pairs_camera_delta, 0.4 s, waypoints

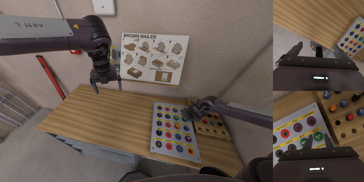R 388 196 696, 22 41 89, 86 36 -37, 40. L -148 -5 487, 0 72 69, 98 -12 13, 110. Base. Camera 734, 0 -72 -69

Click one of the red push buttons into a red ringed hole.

R: position x=+45 y=+6 z=-26 rotation rx=-1.2 ry=-12.9 rz=-11.5 | L: position x=+1 y=+0 z=-1 rotation rx=-0.1 ry=+0.0 rz=+0.0 | base forward=+0 left=+0 turn_left=+0.0
